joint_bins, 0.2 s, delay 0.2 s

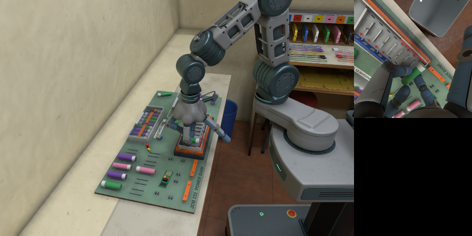R joints 51 -70 8 128 0 44 -57, 448 -30 77, 0 0 -100, 24 97 0, 13, tips 0 -16 156, 126 0 136, 0 16 157, -20 0 125. Torso joints 562. Base. Camera 458 687 686, 4 -81 -59, -100 -2 -3

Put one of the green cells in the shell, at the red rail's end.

128 128 130 128 128 126 128 0 128 128 128 128 128 128 128 128 128 128 128 128 128 128 128 128
